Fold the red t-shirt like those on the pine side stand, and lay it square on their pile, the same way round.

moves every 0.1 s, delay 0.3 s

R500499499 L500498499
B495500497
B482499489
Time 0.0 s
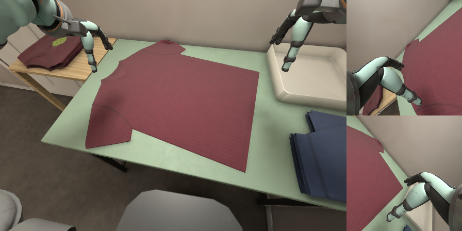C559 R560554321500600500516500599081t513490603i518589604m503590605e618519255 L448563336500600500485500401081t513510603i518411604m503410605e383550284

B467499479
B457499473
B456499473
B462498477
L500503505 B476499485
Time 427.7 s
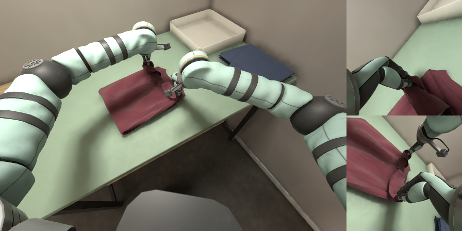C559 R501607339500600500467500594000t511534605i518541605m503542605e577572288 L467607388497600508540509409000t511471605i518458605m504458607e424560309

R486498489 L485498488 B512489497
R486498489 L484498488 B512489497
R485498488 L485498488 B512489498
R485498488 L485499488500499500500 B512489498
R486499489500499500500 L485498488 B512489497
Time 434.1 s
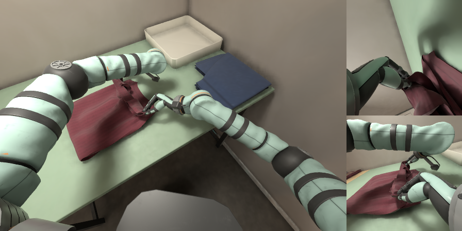C559 R473608320417546467463500593000t511534605i518540605m503542605e577602270 L437608368419547465544508410000t511471605i518459605m504458607e434562311

R504499501 L503497501
R501498500500500501500
hold
L500498497
hold
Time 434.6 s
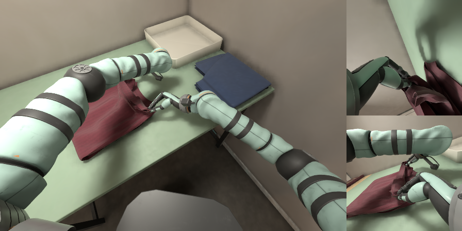C559 R477608322414538466463500593000t511534605i518540605m502542605e579603268 L440608371416540463543509410000t511471605i518459605m504458607e443565311

hold
hold
L500497497
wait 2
L500498497
hold
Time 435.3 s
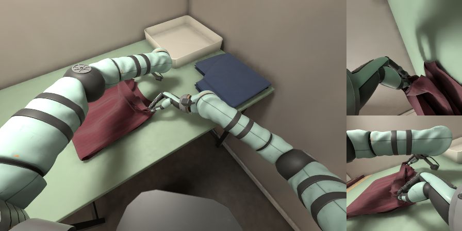C559 R477608322414538466463500593000t511534605i518540605m502542605e580603268 L440608371416540464543509410000t511471605i518459605m504458607e443565311

Rt505530484i497482490m502492495 L500498497499500500500t505467484i498519490m501512492
Rt503513493i499497497m501502498 Lt503484493i499504497m500500496
Rt502491499i500514501m500511500 Lt502504499i500486501m500486499
Rt502483500i500517501m499514500 Lt502512499i500483500m501483499
Rt503480500i499519500m499516500 Lt501515500i500482499m501483499
Rt501488500m500510500 Li500489499m500491500
Rt500496500i500505500 Lt500504500i500496500
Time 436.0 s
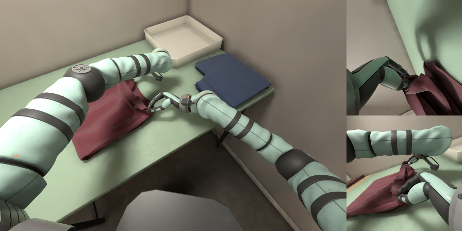C559 R477608322414538466463500593003t512532604i518547605m504549605e580603268 L440608371416540463543508410007t512470604i517452606m503451605e443565311

hold
Lt500499500
hold
R502498500500500499500 L501497499501500499500
R505498502501500498500 L504497502501500498500
